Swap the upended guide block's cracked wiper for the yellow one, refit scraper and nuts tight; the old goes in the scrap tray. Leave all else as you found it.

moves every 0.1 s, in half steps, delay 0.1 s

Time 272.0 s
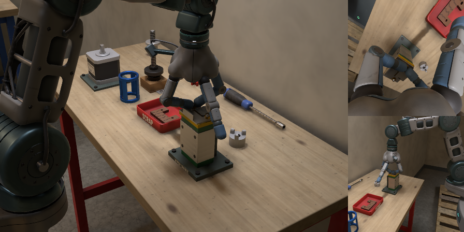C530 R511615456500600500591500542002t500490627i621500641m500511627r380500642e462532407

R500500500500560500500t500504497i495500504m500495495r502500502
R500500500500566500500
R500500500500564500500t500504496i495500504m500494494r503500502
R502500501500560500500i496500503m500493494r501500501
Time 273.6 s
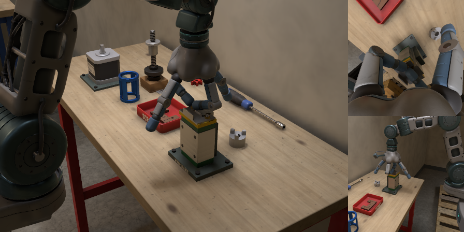C530 R511615456500600500562500422002t500490628i608500650m500511627r385500646e459531411

R500500500500522500500
R501500498500522500500t500509492i497500502m500487487r507500504e504500495
R501500498500524500500
R501500498502524501500t500509491i497500502m500486486r504500503
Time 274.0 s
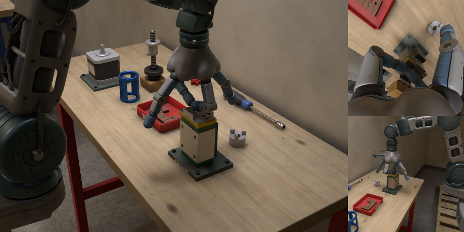C530 R511615456500600500546500411002t500490628i606500651m500511628r392500650e459531411

R501500498500520500500
R501500498500514500500t500510490i498500501m500485485r504500502
R500502500500510500500i498500501m500485484r504500502
R500502500500508500500
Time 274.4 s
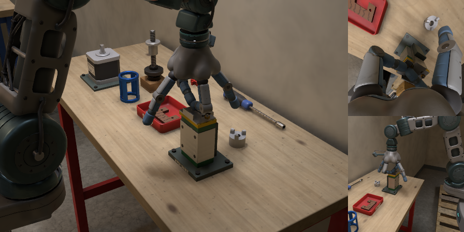C530 R511615456500600500535500406002t500490628i604500653m500511628r395500652e459531411

R501500498500508500500t500511489i497500501m500484483r503500502
R501500498500508500500
R500500500500500500500t500511488i497500501m500483482r503500502
hold
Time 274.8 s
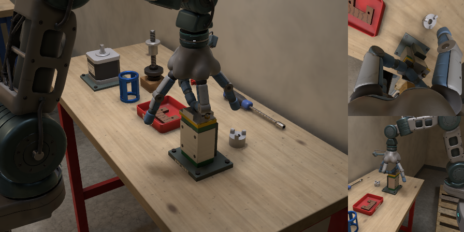C530 R511615456500600500530500404002t500490628i601500654m500511628r399500654e459531411

Ri498500501m500483481r502500501
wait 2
Ri499500501m500484482r501500500
Rt500506495m500491492
Rt500499500i501500500m500501500r499500500
Rt500497500i501500499m500503500r499500500
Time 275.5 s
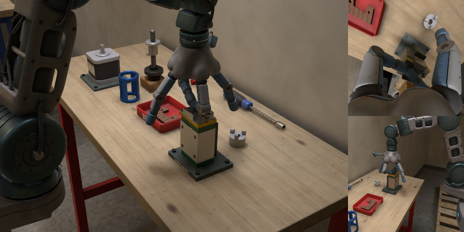C530 R511615456500600500531500405002t500490628i598500656m500511628r402500656e459531411

R500498500t500495500m500505500
R500488500t500494500i509500495m500506500r492500495
R500476500i514500492m500504500r485500491
R500466500i520500488r484500490
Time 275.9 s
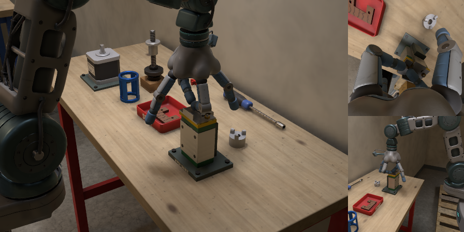C530 R511614456500600500531500405010t500486628i600500654m500515628r400500655e458531411

R500456500t500494500i516500489m500505500r483500488
R497438497t500483501i512500491m500517500r488500491
R493422496t500477518i507500494m500526524r491500493
R486412491t500465530m500536530
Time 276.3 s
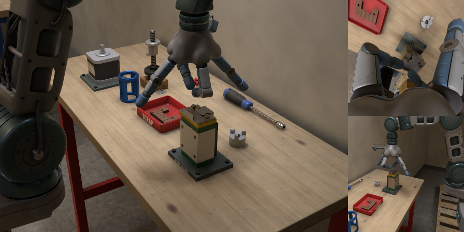C530 R511602456500600500531500405032t500474629i621500641m500525628r380500641e456530409

R478410485t500462526m500540526r498500498
R472412481t500460513m500536512r499500499
R471418480t500462502i501500499m500541503r499500499
R478438485500500500500t500475500m500529500
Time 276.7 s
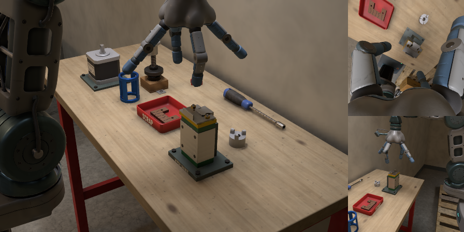C530 R507585453500600500531500405111t500434658i623500639m500563658r377500639e452528407

R485458487t500485499m500520499
R491478495
hold
R502500501
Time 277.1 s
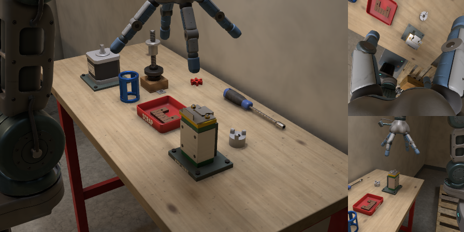C530 R503575451501600501531500405161t500407657i624500638m500593658r376500638e449528405

hold
hold
hold
hold
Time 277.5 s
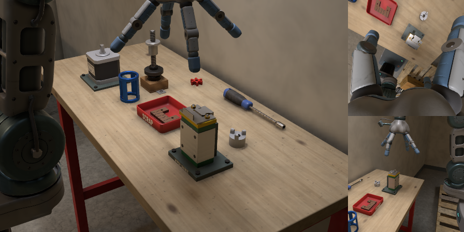C530 R503575451500600500531500405161t500406657i624500638m500594658r376500638e450528405

hold
hold
hold
hold
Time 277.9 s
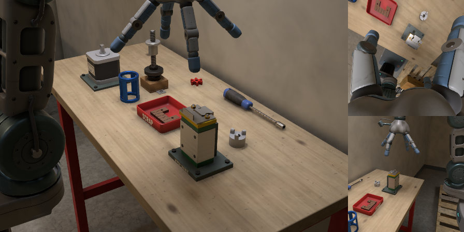C530 R503575451500600500531500405161t500406657i624500638m500594658r376500638e450528405

hold
hold
hold
hold
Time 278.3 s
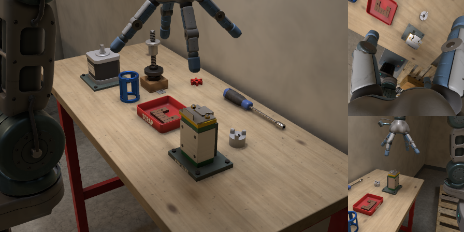C530 R503575451500600500531500405161t500406657i624500638m500594658r376500638e450528405

done
